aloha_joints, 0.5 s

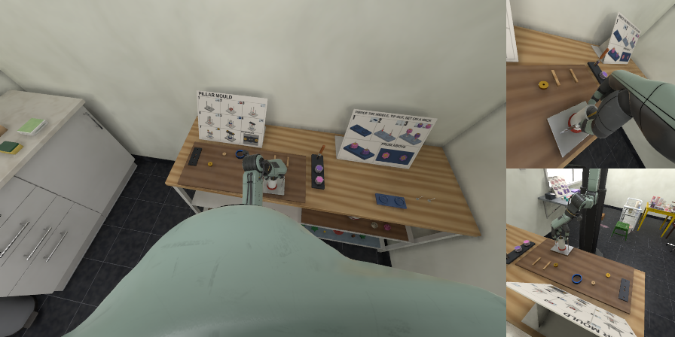R joints 12 3 104 -31 -87 58, 526 -194 123, 2 1 -100, 28 -96 -1, 22, tips 19 27 148, 20 83 150, 8 54 76, -14 52 67. Torso joints 799. Camera 97 -13 943, 51 -10 -86, -19 -98 0
[0.215, 0.055, 1.814, -0.543, -1.518, 1.008, 0.19, 0.019, 0.027, 0.148, 0.020, 0.083, 0.150, 0.008, 0.054, 0.076, -0.014, 0.052, 0.067, 0.799]

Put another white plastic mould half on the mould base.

[0.215, 0.051, 1.812, -0.543, -1.513, 1.010, 0.18, 0.019, 0.027, 0.148, 0.020, 0.083, 0.150, 0.008, 0.054, 0.076, -0.014, 0.052, 0.067, 0.799]
